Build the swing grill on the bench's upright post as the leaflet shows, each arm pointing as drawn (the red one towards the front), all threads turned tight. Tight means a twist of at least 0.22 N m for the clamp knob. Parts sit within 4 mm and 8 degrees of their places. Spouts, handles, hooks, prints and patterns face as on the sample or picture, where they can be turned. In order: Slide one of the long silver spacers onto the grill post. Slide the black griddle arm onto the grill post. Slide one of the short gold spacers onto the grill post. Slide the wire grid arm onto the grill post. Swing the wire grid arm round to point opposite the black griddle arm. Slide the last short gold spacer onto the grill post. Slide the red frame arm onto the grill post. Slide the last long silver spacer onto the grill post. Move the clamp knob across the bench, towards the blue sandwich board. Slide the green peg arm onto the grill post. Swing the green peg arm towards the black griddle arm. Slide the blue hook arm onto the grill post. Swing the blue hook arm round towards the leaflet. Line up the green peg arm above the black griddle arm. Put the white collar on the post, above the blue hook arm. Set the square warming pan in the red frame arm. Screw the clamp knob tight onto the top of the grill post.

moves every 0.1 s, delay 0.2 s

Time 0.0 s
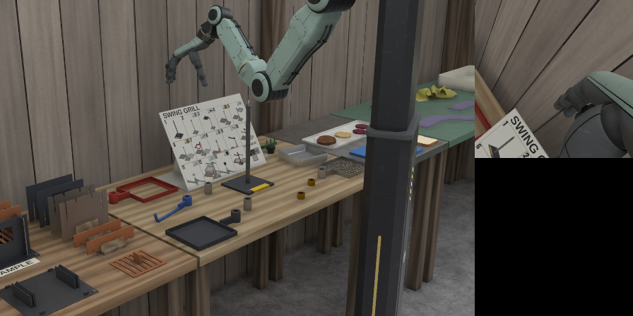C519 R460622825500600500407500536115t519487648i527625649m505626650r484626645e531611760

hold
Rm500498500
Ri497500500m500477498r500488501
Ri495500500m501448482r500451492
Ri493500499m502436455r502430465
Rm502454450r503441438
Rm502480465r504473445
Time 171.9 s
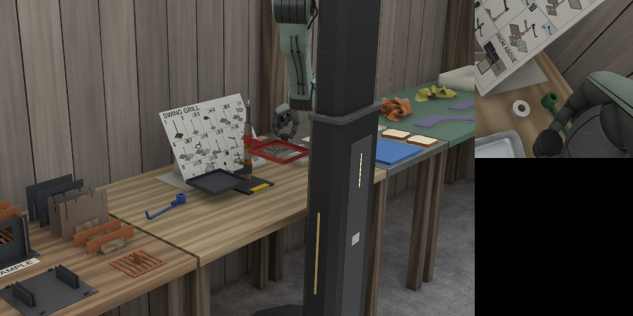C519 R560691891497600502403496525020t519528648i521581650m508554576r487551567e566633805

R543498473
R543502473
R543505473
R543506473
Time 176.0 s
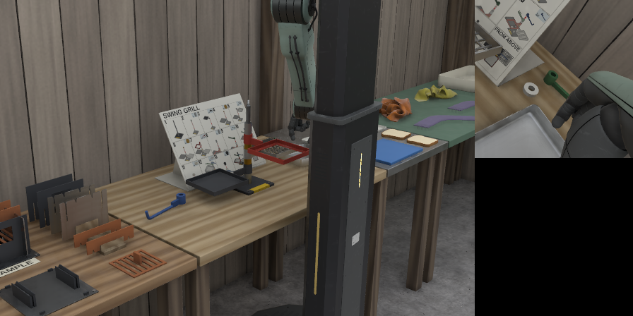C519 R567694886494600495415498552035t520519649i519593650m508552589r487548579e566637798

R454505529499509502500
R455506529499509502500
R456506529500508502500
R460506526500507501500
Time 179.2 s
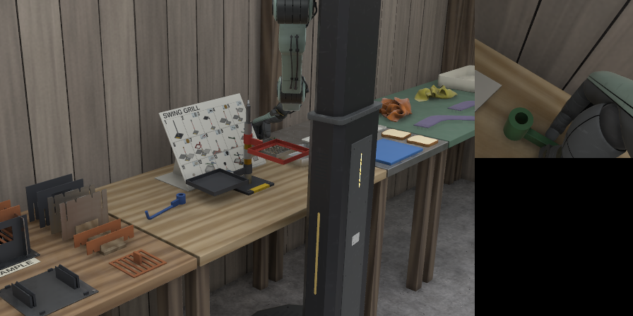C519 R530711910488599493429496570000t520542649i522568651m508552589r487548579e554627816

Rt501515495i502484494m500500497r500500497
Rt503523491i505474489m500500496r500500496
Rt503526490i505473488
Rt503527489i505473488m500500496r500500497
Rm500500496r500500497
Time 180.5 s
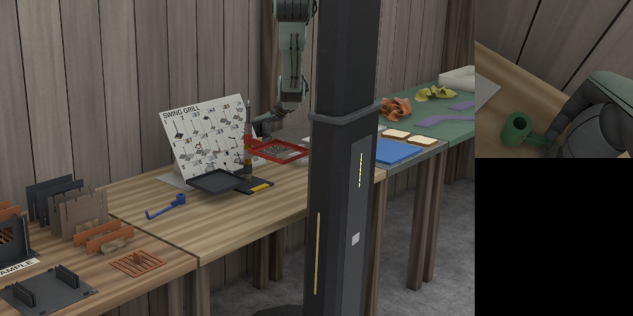C519 R530708910488599492429496570000t518544648i523566650m508553577r487550569e554623816

R500479500e500480499
R500480501e500480500
R500480501t507525490r500501499e500481500
R500481500e500481499
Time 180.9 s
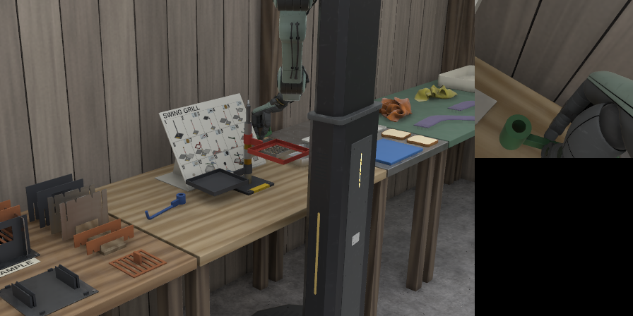C519 R530697910488599493429496570000t518544648i523566650m508554576r487551568e554615815

R500480499e500481499
R500482500e500480500
R500488500e500480503
hold
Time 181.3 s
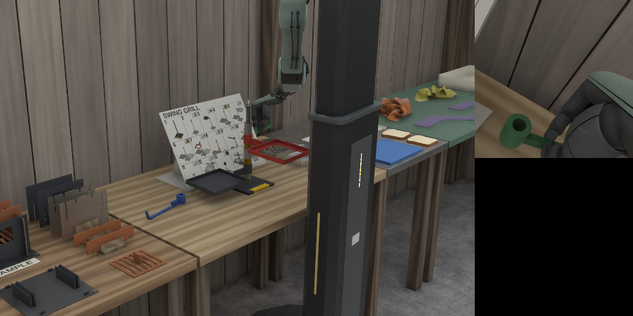C519 R530689910488599493429496570000t518544648i523566650m508554576r487552567e554607815

hold
hold
hold
Rt507526490
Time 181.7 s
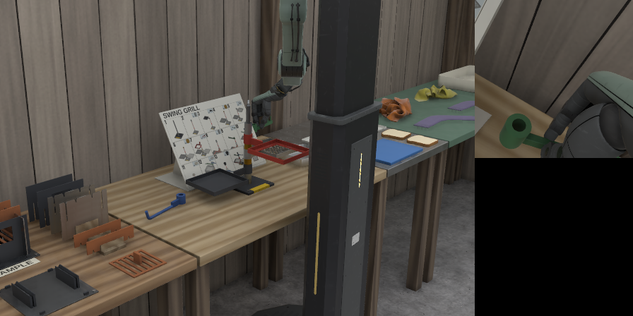C519 R530687910488599493429496570000t518544648i523566650m508554576r487552567e554604816

B498500500
B491500500
B481500500
B470500500
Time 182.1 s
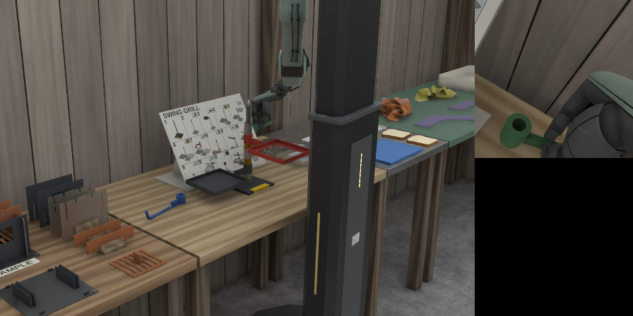C519 R530687910488599493429496570000t518544648i523566650m508554576r487552567e554604816

Rt508526490 B461500500
B453500500
B447500500
B444500499
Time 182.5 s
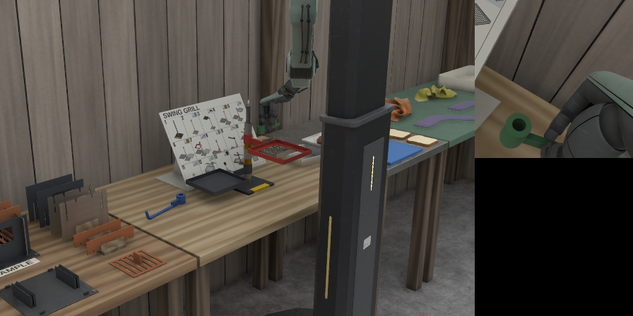C519 R542687901488599492429497570000t519544648i523566650m508554576r487552567e568604805

B444500499
B447500500
R500499500 B450500500
B456500500
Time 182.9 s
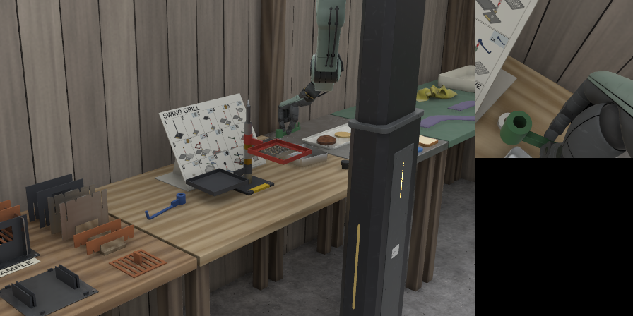C519 R561687885488599493429496570000t520544648i523566650m508554576r487552567e587604789

B464500500
B475500500
B486500500
hold
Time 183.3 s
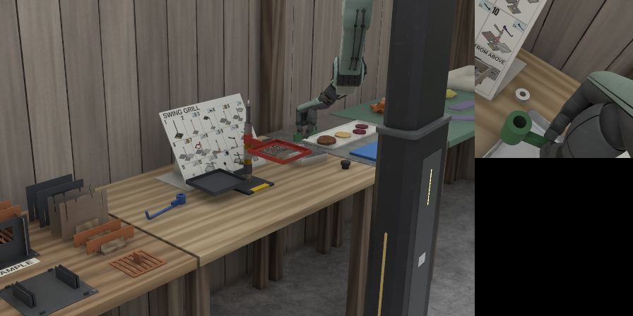C519 R575687874487599493429496570000t520544648i523566650m508554576r487552567e598604780

hold
R499500501500500499500
Rt508526489i504474488
hold
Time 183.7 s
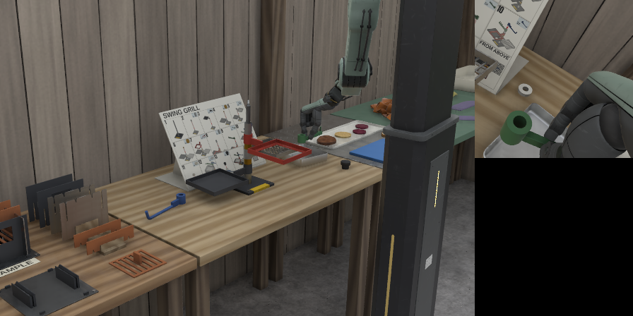C519 R577687873488599493429496570000t520544648i523566650m508554576r487552567e601604778

hold
hold
hold
R497496497500501500500
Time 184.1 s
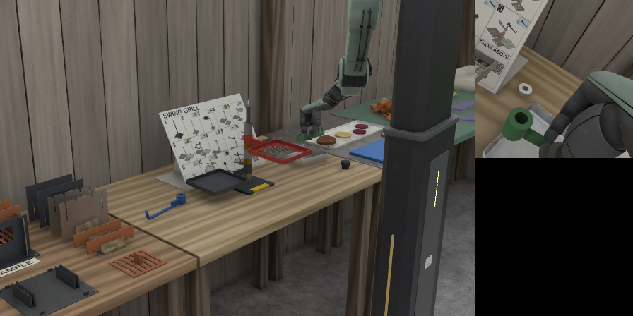C519 R577687872488599493429497570000t522544648i522566650m508554576r487552567e601604778

R494491492500503500500
R491486486500506500500
R488482483500507500500
R486481482500507500500
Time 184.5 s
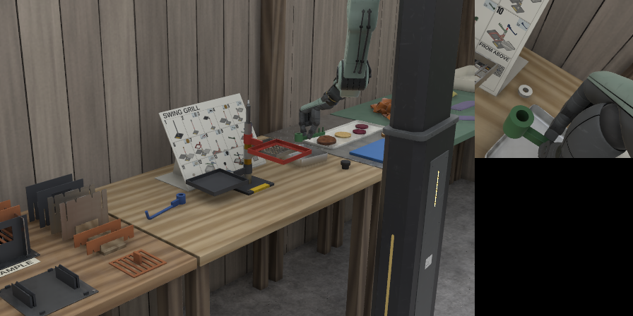C519 R576686871488599493431497572000t522544648i522566650m508554576r487552567e600607774

R485478480500509501500
R485476478499510501500
R484473476499510501500t505526490
R482470474500511500500
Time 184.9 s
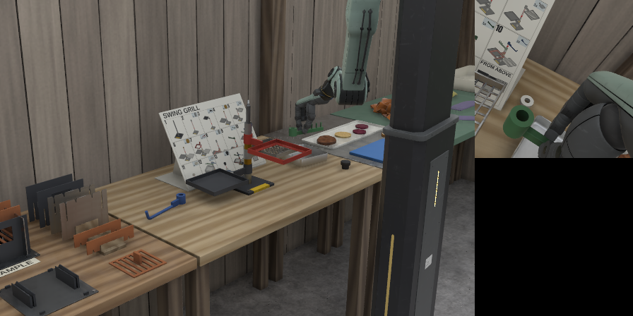C519 R570677863487599495440496580000t522544648i522566650m508554576r487552567e596616759

R480468472500512500500
R478466470499513501500
R478464468499514501500
R478463467500514500500
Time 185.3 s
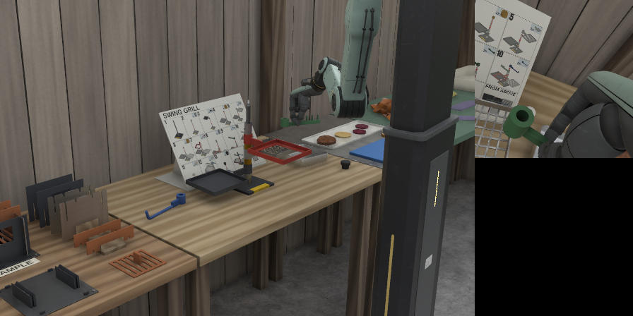C519 R562665852486599497455496589000t522544648i522566650m508554576r487552567e592622744

R477463467500514500500
R476464467499514501500
R476464467499514501500
R476465467499513500500
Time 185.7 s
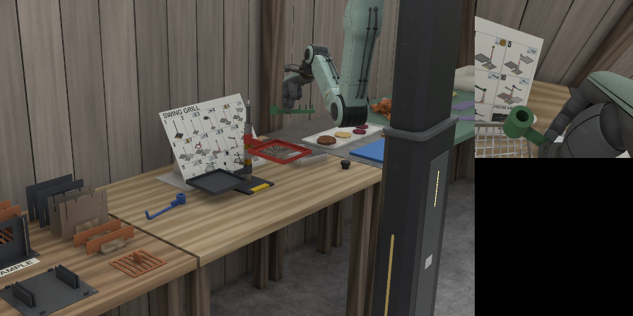C519 R552649838485599501476496597000t522544649i522566650m508554576r487552567e591624731

R476467466499513500500
R475470465499514500500
R475475465499514499500t504526490
R476481467499512499500
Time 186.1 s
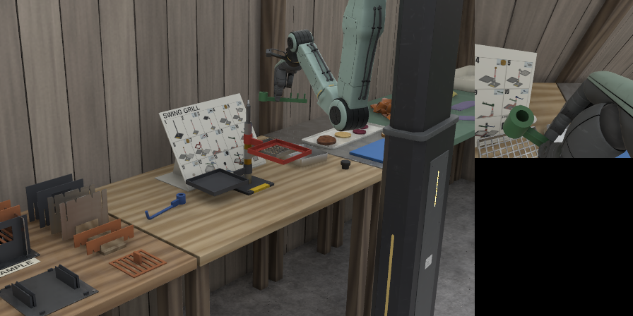C519 R541634823484599504498496600000t522544649i522566650m508554576r487552567e589625726

R478488470499510499500
R483494478499508499500
R489498486499505499500
R495500493
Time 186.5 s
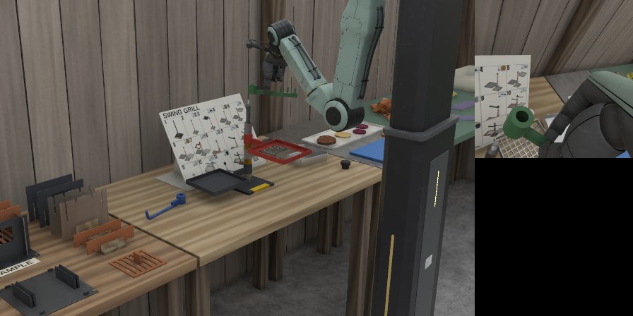C519 R531625808486599507517495598000t521544649i522566650m508554576r487552567e585625725

hold
hold
R499500500499500499500
R499502499499500498500
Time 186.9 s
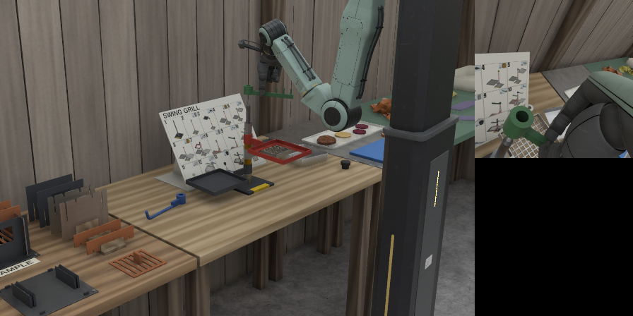C519 R528625804487599507522496597000t521544649i522566650m508554576r487552567e583624725

R499504499500500497500
R500506499501500497500
R500509499501500497500
R500511499501500498500
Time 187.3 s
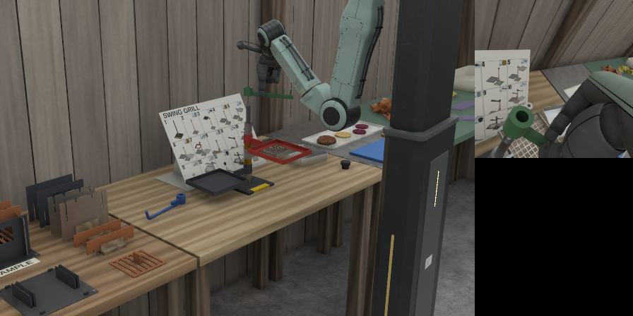C519 R528626804490599507522496597000t521544649i522566650m508554576r487552567e583624726

R500512499
R500511499
R500509499
R500508500
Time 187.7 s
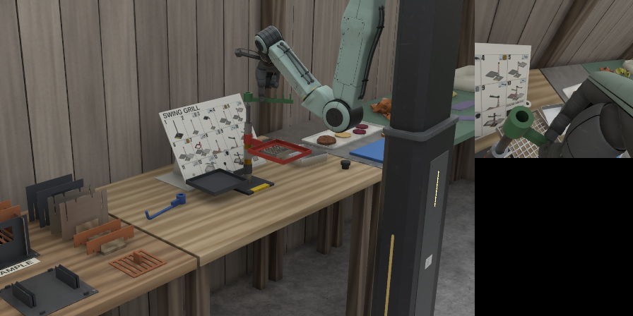C519 R528632804493599508522494597000t521544649i522566650m508554576r487552567e585625723

R500506500500500499500
R500504500
R500503499
R500502499
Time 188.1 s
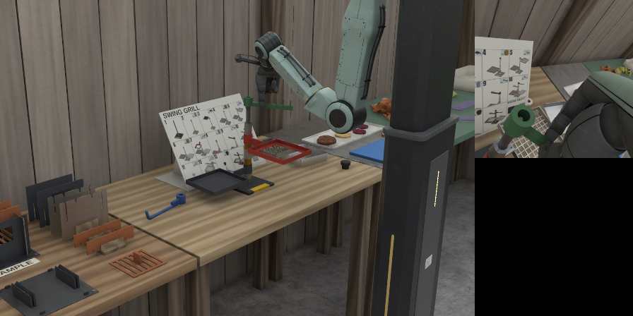C519 R528636804494600508522494597000t521544649i522566650m508554576r487552567e586625722

Rt503526490i505473488
hold
hold
hold
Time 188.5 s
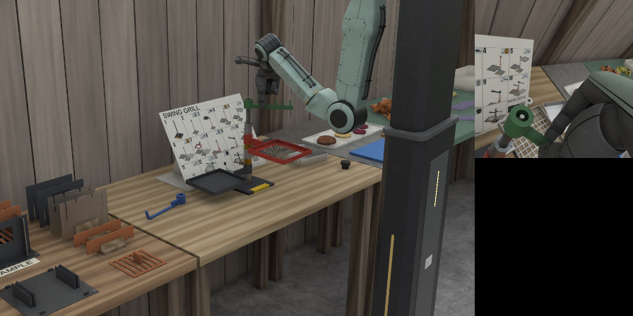C519 R528637804494600508522494597000t521544649i522566650m508554576r487552567e587625722

R501500500
R500502500
R499504498500502499500
R499506497500505498500
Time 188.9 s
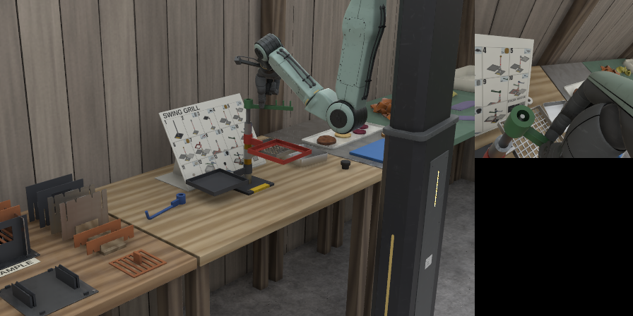C519 R528637804494600508522494597000t521544649i522566650m508554576r487552567e587625722

R499509496500509498500
R498512495499512498500
R497513494499514499500
R497513494499515499500
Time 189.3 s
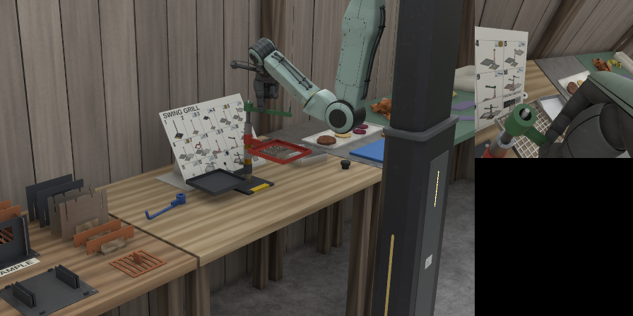C519 R527642802498600508534493594000t521544649i522566650m508554576r487552567e585625722

R497513494499513499500
R497512495499510499500
R498510497499507499500
R499507498499504499500
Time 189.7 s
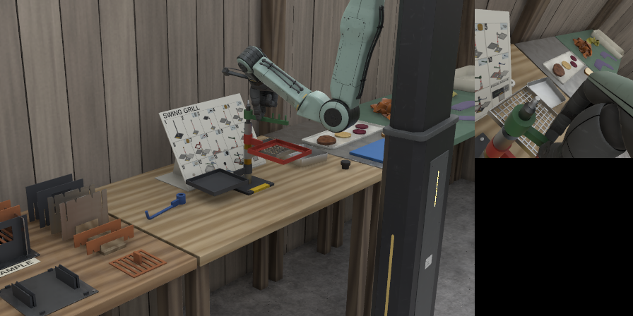C519 R526648800500600507552494585000t521544649i522566650m508554576r487552567e581624724

R500504499
R501502500t502526490
R501501500
R500500499500500500500
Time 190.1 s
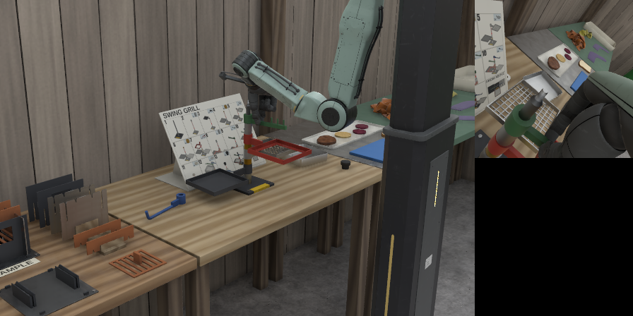C519 R526650799501600506555494583000t521544649i522566650m508554576r487552567e580624725

hold
hold
hold
R501500500
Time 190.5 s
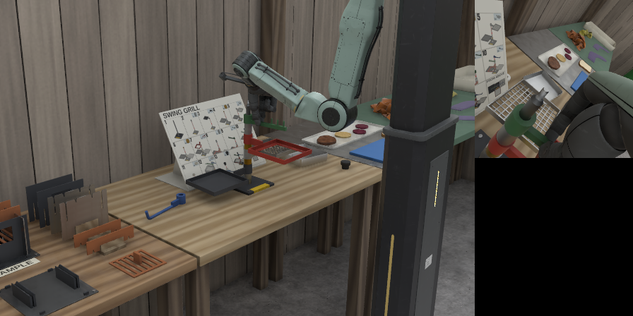C519 R526651799501600507555494583000t521544649i522566650m508554576r487552567e580624724

hold
R501501499
hold
hold
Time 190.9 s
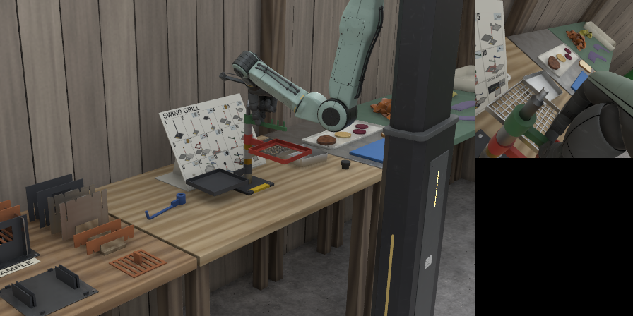C519 R526651799501600507555494583000t521544649i522566650m508554576r487552567e581624724

hold
R500501499500500500500t500513496i502486495
R500500499t499500500i500499500
R501499499t500499500i500501500
R501498500
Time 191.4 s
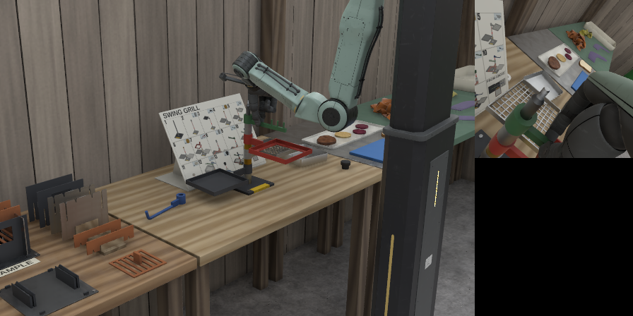C519 R526651799501600507555494583000t521543649i522567651m508554576r487552567e581624724

R501497500t500500499i500500499
R500495500t500500499i500501500
R501490500t500496500i499505500m500500501r500500501
R502486502500501501500t499492500i499510500m500501504r500498506
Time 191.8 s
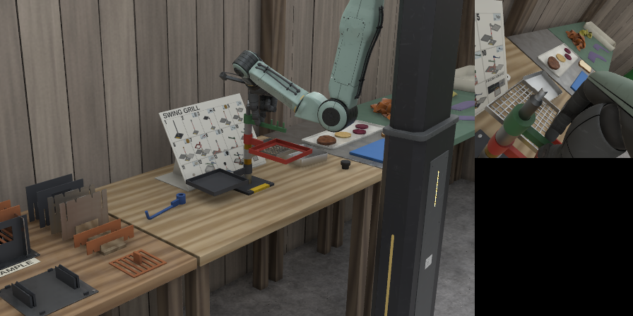C519 R526650799501600507555494583001t521541649i522568650m508554576r487552567e581624724

R508485506501503503500t499493500m500499505
R514488509502504505500t499497500m500499509r500499506
R520497511504507508500m500500505r500499506
R523507511505509510500m500502504r500499506
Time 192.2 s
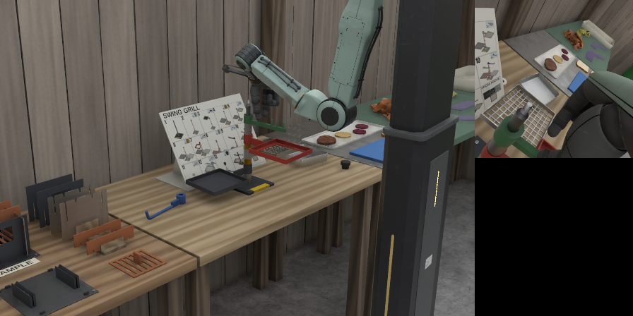C519 R529644802497600508558495581012t520534648i521578650m508553582r487550573e581624725

R519515508505508510500i500499500m500500503
R513518502504507509500m500500503r500500502
R506515497503505505500r500500501
R500511493502503503500m500500502
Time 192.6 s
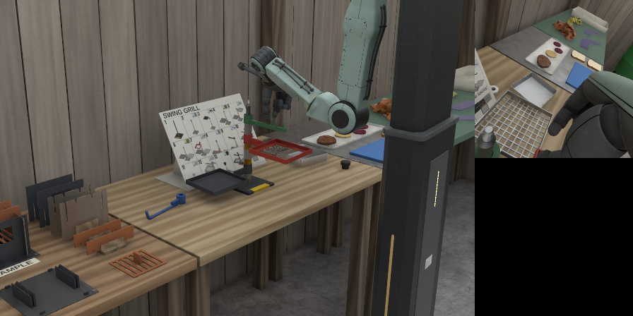C519 R537649805484597516568500573012t520535649i521578650m508553587r487549579e590625719

R497506490
R496502488m500499501
R494501486
R493501484
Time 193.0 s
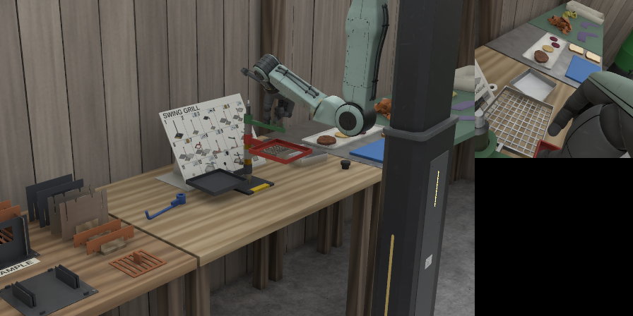C519 R536652802481597518570500571011t520535649i521578650m508553589r487549579e593625717

R492500485
R491500485
R489500486
R487500487
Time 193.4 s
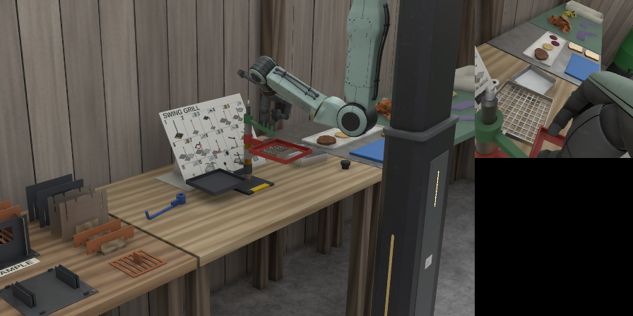C519 R533652795482597519570500571011t520535649i521577650m508553589r487549579e594625716

R486500489
R485500490
R484500492
R484500494
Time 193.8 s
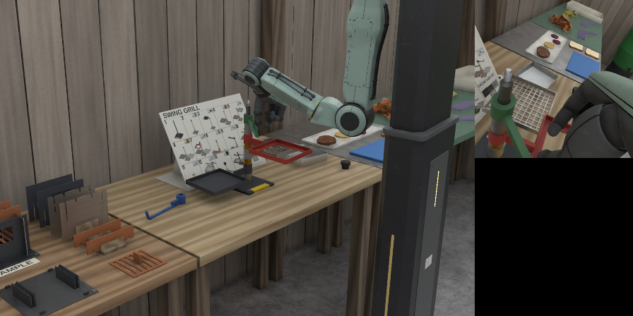C519 R526652789482597518570500571011t520535649i521577650m508553589r487549579e591625717

R483500495
R482499496
R483500498
R483500500
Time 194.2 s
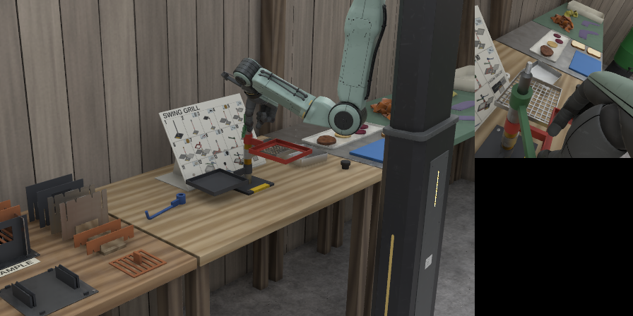C519 R520653787482597518570500571011t520535649i521577650m508553589r487549579e587625719

R484500502
R485500503
R486500503
R488500503
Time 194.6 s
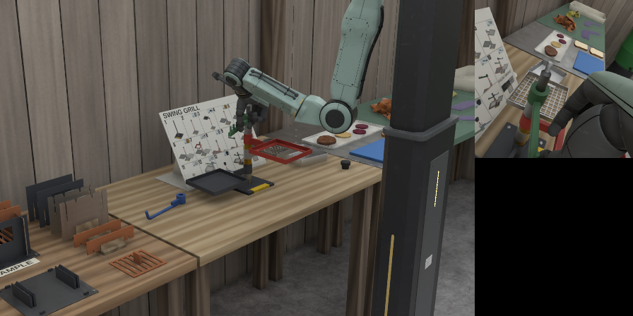C519 R511653788482597518570500571011t520535649i521577650m508553589r487549579e579624722

R491499504
R492499504
R494500503
R495500503
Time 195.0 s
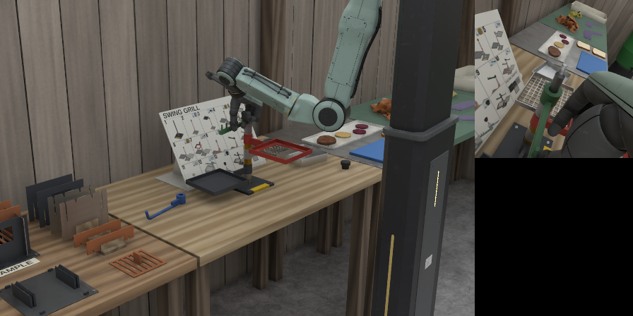C519 R507652789482597518570500571011t520535649i521577650m508553589r487549579e575623724

R496500503
R496500502
R497500502
hold
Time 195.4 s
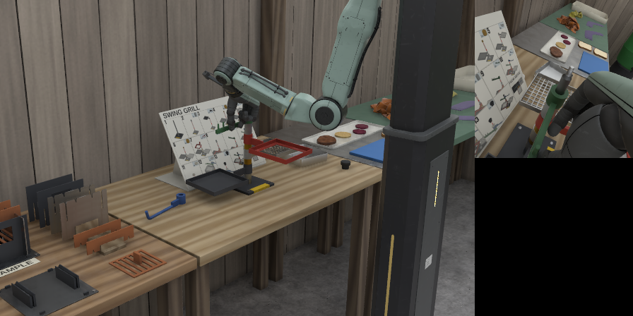C519 R505652790482597518570500571011t520535649i521577650m508553589r487549579e573623724

R499500501
hold
R499500501
hold
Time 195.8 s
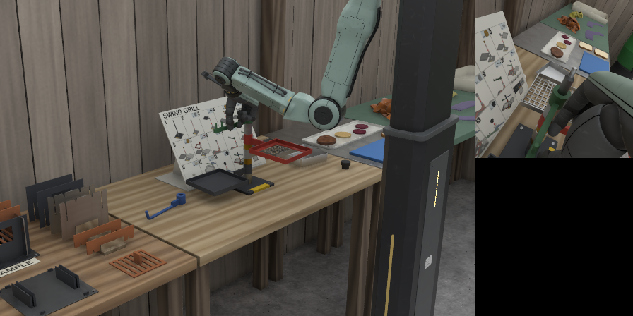C519 R504652791481597518570500571011t520535649i521577650m508553589r487549579e573623725

hold
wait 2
R499499500
hold
R499500501
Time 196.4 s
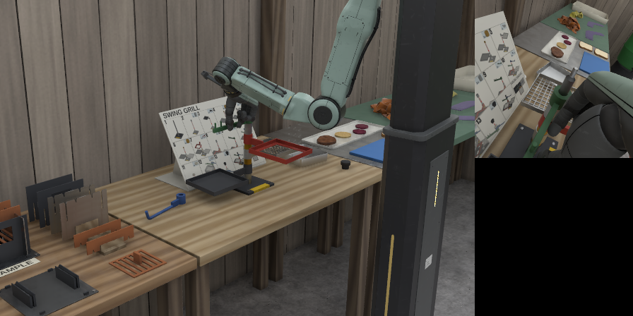C519 R504652791481597518570500571011t520535649i521577650m508553589r487549579e572623725

R498500501
hold
hold
hold
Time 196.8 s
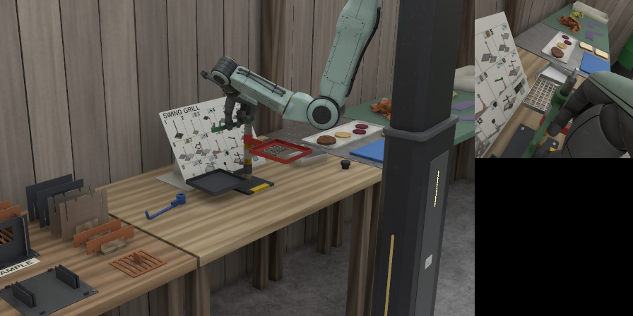C519 R503652791481597518570500571011t520535649i521577650m508553589r487549579e572622725

R500500500
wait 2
R501499499
R503497497
R504492494
R505488491500499499500
R505489490499496499500
